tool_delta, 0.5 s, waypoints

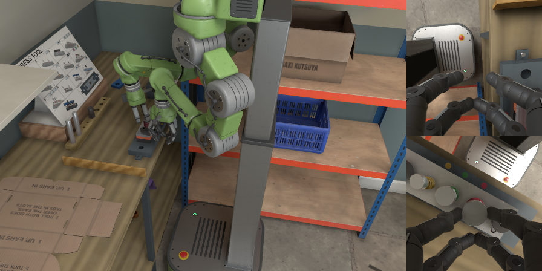R -224 878 1227, 15 99 5, 33 -1 -94, 25, tips 18 -19 146, 18 21 146, -18 5 146, -18 -6 146. L -123 876 1104, 0 100 0, -96 0 28, 26, tips 18 21 147, 18 -21 147, -18 -6 146, -18 5 146. Base. Camera 985, 2 62 79, 100 -3 0

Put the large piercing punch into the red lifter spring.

R499500504500500500485t500512496i500482493m500485492r500515492 L500500500500500500501t500500500i500500500m500511495r500489495
